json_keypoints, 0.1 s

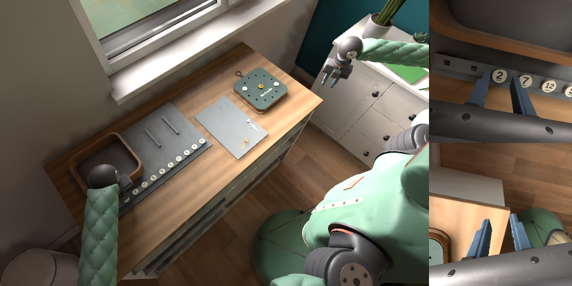R 455 -511 90, 0 0 -100, -94 -34 0, 30. L 723 486 46, 0 0 -100, -8 -100 0, 33. Base. Camera 303 452 968, 32 -36 -88, -73 -69 1
{"right": {"points": [454.3, -511.4, 210.4, 478.3, -502.8, 90.5, 430.9, -519.8, 90.3]}, "left": {"points": [722.5, 486.6, 165.7, 720.5, 460.0, 45.8, 724.7, 512.4, 45.6]}, "base": [0.0, 0.0, 0.000]}

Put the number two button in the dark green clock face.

{"right": {"points": [454.6, -511.4, 210.3, 478.6, -502.6, 90.4, 431.2, -519.7, 90.2]}, "left": {"points": [723.0, 487.6, 155.3, 720.8, 461.1, 35.4, 725.2, 513.5, 35.3]}}
